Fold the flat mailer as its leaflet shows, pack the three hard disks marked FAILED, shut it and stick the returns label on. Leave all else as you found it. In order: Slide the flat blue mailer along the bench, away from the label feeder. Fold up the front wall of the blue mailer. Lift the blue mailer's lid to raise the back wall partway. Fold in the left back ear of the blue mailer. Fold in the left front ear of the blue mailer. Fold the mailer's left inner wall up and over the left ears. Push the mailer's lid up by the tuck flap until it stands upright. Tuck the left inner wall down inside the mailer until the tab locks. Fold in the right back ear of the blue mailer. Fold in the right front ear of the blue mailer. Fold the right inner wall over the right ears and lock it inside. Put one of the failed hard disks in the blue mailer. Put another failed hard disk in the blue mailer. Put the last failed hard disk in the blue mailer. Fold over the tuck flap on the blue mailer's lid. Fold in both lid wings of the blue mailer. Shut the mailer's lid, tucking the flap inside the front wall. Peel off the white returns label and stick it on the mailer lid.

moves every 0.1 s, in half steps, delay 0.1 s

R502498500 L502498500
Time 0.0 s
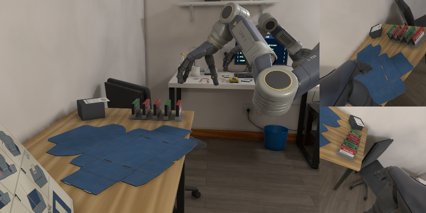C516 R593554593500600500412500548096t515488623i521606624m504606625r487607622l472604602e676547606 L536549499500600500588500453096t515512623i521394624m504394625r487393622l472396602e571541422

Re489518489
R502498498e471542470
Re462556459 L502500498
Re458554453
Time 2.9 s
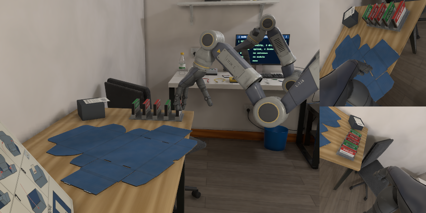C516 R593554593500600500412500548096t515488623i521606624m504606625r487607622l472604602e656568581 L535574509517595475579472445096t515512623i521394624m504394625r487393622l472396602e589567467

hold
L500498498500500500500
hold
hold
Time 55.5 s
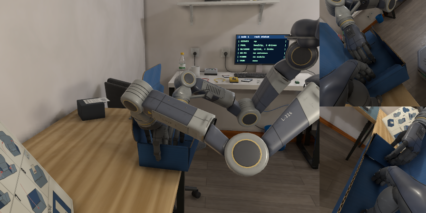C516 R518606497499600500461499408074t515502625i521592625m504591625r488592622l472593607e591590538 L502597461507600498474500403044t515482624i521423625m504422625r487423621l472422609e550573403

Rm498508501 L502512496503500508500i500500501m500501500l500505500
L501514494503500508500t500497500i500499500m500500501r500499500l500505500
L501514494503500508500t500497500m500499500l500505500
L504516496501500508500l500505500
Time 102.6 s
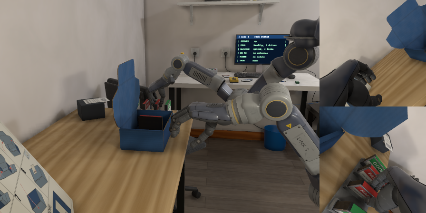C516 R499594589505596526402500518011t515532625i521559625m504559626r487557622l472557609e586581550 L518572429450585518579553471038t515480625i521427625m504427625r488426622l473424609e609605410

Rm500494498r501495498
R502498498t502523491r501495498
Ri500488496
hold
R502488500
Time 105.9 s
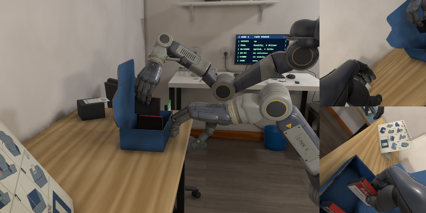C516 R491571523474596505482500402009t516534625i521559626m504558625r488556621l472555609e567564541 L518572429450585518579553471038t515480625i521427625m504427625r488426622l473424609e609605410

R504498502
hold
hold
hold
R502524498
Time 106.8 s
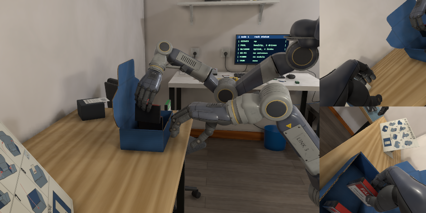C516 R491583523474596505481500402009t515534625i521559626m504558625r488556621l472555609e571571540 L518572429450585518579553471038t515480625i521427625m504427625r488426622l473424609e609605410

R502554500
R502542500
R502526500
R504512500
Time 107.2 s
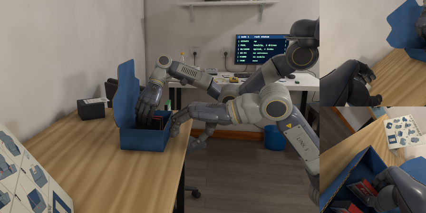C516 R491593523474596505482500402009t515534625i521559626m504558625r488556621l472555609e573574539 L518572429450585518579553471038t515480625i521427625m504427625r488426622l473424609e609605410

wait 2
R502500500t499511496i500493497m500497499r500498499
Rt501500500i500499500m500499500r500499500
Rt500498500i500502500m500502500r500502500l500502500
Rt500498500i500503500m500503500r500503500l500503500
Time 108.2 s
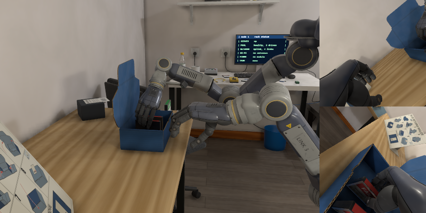C516 R491595523474596505481500402020t515529625i521564626m503563626r488562622l472561609e574575539 L518572429450585518579553471038t515480625i521427625m504427625r488426622l473424609e609605410

Rr500507500l501510500
hold
Rr500502500
hold
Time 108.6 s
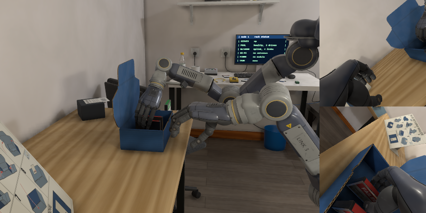C516 R491595523474596505481500402038t515520625i521573626m503573626r487574622l473576610e574575539 L518572429450585518579553471038t515480625i521427625m504427625r488426622l473424609e609605410

hold
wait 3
R502492500
R502478500
R502454500
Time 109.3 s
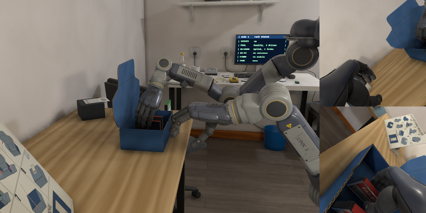C516 R491594523474596505482500402038t515520625i521573626m503573626r487574622l473576610e574575539 L518572429450585518579553471038t515480625i521427625m504427625r488426622l473424609e609605410

R502428498
R511420515500508500500
R526426546498522498500
R537444577496536498500
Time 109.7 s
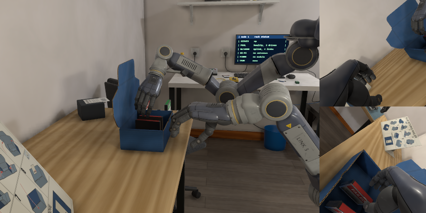C516 R491581524474596506479500402038t515520625i521573626m503573626r487574622l473576610e571570541 L518572429450585518579553471038t515480625i521427625m504427625r488426622l473424609e609605410

R540464597496548500500
R537482609496554500500
R532492614498556498500
R526496614498558498500
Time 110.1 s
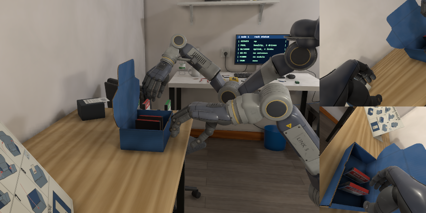C516 R500572548478597512443497418038t515520625i521573626m503573626r487574622l473576610e578573549 L518572429450585518579553471038t515480625i521427625m504427625r488426622l473424609e609605410

R518498615500560500500
R510500616500560500500
R500502612502558500500
R483502608502556500500
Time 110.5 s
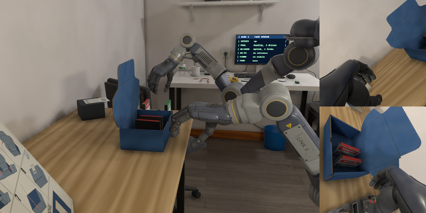C516 R503572574486597519413497451038t515520625i521573626m503573626r487574622l473576610e582573555 L518572429450585518579553471038t515480625i521427625m504427625r488426622l473424609e609605410

R466504599504556500500
R448510573504554498500
R431520534504550498500
R434534506504546500500
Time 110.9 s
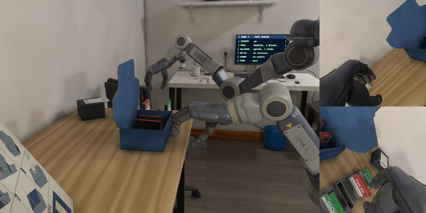C516 R495575593497597524400499491038t515520625i521573626m503573626r487574622l473576610e577566556 L518572429450585518579553471038t515480625i521427625m504427625r488426622l473424609e609605410

R453552488504542500500
R475548484502530500500
R491524489502512500500
hold
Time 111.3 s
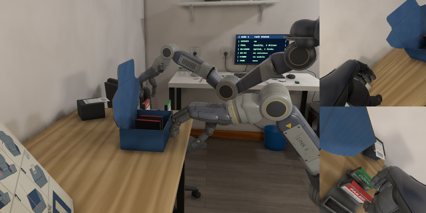C516 R487584593504597525401500517038t515520625i521573626m503573626r487574622l473576609e575567552 L518572429450585518579553471038t515480625i521427625m504427625r488426622l473424609e609605410

hold
hold
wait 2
R500498496
hold
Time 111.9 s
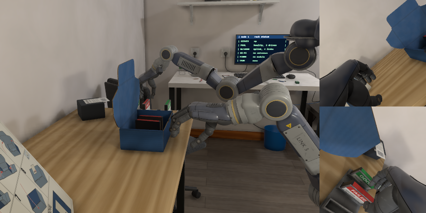C516 R486584592504597526402500518038t515520625i521573626m503573626r487574622l473576609e575568551 L518572429450585518579553471038t515480625i521427625m504427625r488426622l473424609e609605410

hold
hold
R502516498t500506500i500493500m501494500r500495500l500496500
R502534498
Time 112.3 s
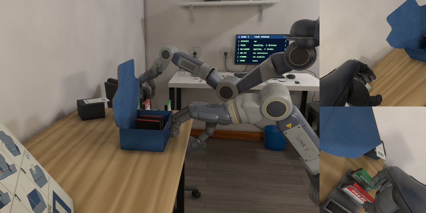C516 R486584592504597526402499518038t515520625i521573626m503573626r487574622l473576610e575567551 L518572429450585518579553471038t515480625i521427625m504427625r488426622l473424609e609605410

R502546498t500506500i500492500m500494500r500495500l500496500
R502542500t500505500i500492500m500494500r500495500l500496500
R502528500t499505500i500493500m500494500r500495500l500496500
Rt499505500i500492500m500494500r500495500l500495500
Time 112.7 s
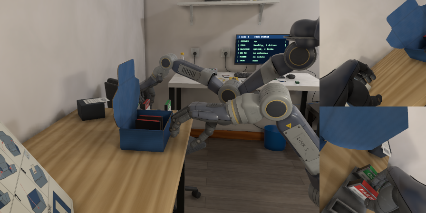C516 R486594592504597526402500518021t516528625i521563626m504565626r488567622l473571610e577571550 L518572429450585518579553471038t515480625i521427625m504427625r488426622l473424609e609605410

Rt500505499i500492499m500494499r500495500l500495500
Rt500505499i500495499m500494499r500495500l500495500
R504498498t500501500i500498499m500494500r500495500l500494500
Ri500496499m500501500r500493500l500492500
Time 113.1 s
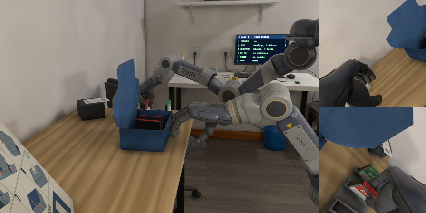C516 R486594592504597526402500518012t515531625i521558626m504558625r487561622l473564610e577572550 L518572429450585518579553471038t515480625i521427625m504427625r488426622l473424609e609605410

Rt501510497i500492497m500499499r500492500l500490500
Rt502520494i499488496m500498498
Rt503525491i499486495m500495498r501496498
Rm500495498r501495498
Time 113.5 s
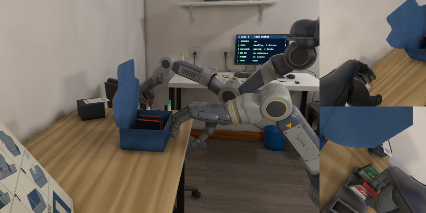C516 R486594592504597526402500518011t515531625i521557626m504558625r487556623l473554610e577572550 L518572429450585518579553471038t515480625i521427625m504427625r488426622l473424609e609605410

Ri499485495m500495498l500498500
Rr500495498
R502496498i499485494e501496508
R502482500
R502460500
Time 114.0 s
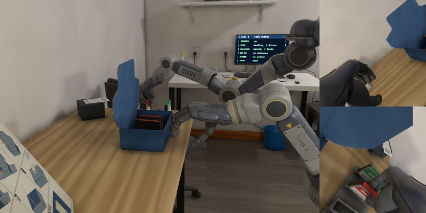C516 R486593592504597526402500517010t515532625i521556626m504557625r487555622l473552610e577571551 L518572429450585518579553471038t515480625i521427625m504427625r488426622l473424609e609605410

R502430500
R502410498
R502404498
R507408493500498500500
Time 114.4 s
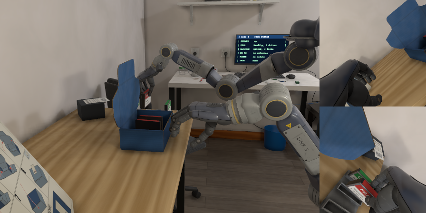C516 R486579592504597526402499518009t516532624i521557626m504557625r487555622l473552610e574566552 L518572429450585518579553471038t515480625i521427625m504427625r488426622l473424609e609605410

R530418475498478500500t500523491i499484494
R554432451498456500500
R562458424498446502500
R556482399496442500500
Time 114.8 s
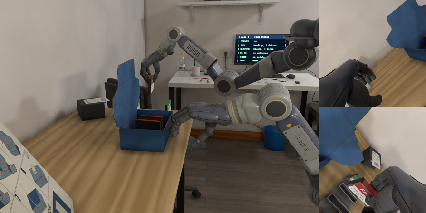C516 R493563585498597525400499496009t516533624i521557627m504557625r487555622l473552610e573562555 L518572429450585518579553471038t515480625i521427625m504427625r488426622l473424609e609605410

R540496386498440498500
R526500379498440500500
R513504376498440500500
R504504377498442498500
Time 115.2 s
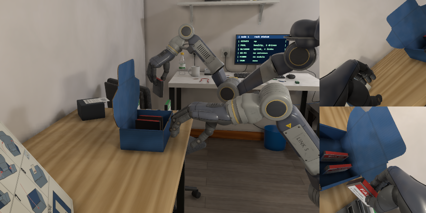C516 R500562560487597521412498453009t516533624i521557627m504557625r487555622l473552610e576569551 L518572429450585518579553471038t515480625i521427625m504427625r488426622l473424609e609605410

R494504378500444498500
R488504383500444500500
R482506389500446500500
R479508397502450500500t499523491r501496498
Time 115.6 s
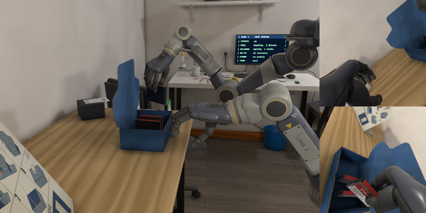C516 R498564531480597513443499418009t516533624i521557627m504557625r487555622l473552610e571569542 L518572429450585518579553471038t515480625i521427625m504427625r488426622l473424609e609605410

R474508406502454502500
R471514416500458502500
R468526434500462502500
R472536456500466502500
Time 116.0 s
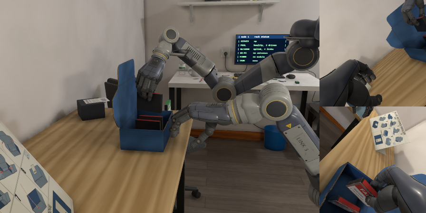C516 R492567514476597508469500405009t516533624i521557627m504557625r487555622l473552610e567566537 L518572429450585518579553471038t515480625i521427625m504427625r488426622l473424609e609605410

R484524479500480502500
R497506494500494502500
Rt498522491
hold
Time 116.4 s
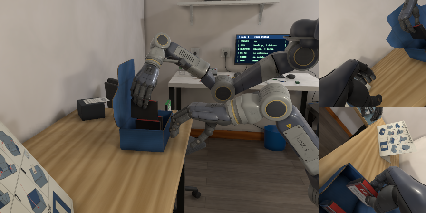C516 R488571509474597505482500402009t516533624i521557627m504557625r487555622l473552610e565564535 L518572429450585518579553471038t515480625i521427625m504427625r488426622l473424609e609605410

hold
hold
R502498502
hold
hold
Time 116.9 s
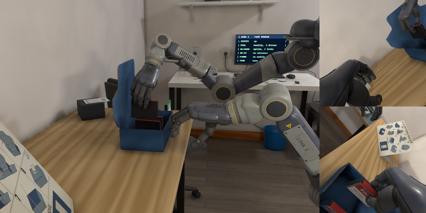C516 R488571510474596505481500402010t515532624i521557626m504557625r487555622l473552610e565564535 L518572429450585518579553471038t515480625i521427625m504427625r488426622l473424609e609605410

hold
R502524502
R502552502
R502566500
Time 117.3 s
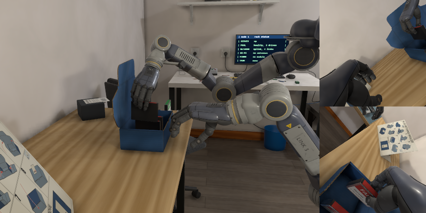C516 R488577510474597505481500402010t515532624i521557626m504557625r487555622l473552610e567567535 L518572429450585518579553471038t515480625i521427625m504427625r488426622l473424609e609605410

R502564500
R504560500
R504554500
R502540500
